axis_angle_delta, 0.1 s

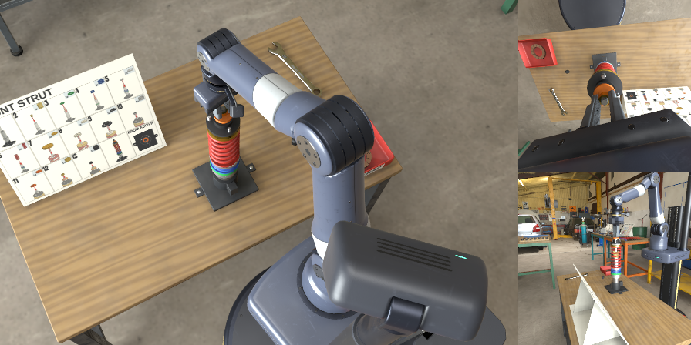R 487 -28 407, 0 -1 -100, 0 100 -1, 18. Base. Camera -39 360 1584, 28 -28 -92, -64 -77 4

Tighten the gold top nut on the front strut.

position: -0.1 0.1 0.0; rotation: 0.01 -0.01 -1.00 29.0; gripper: 0.0
base: 0.0 0.0 0.0
